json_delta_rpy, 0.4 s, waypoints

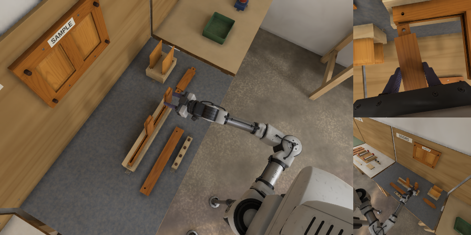R 779 -249 204, 92 11 -38, -17 98 -12, 50. Base. Camera 527 160 1143, 16 -35 -92, -79 -61 9

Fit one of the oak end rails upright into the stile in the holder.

{"arm": {"position": {"x": 12.7, "y": 2.8, "z": -13.7}, "rotation": {"roll": 0.1, "pitch": 0.0, "yaw": 0.0}, "grip": 0.36}, "base": {"forward": -0.5, "left": -0.1, "turn_left": 0.0}}
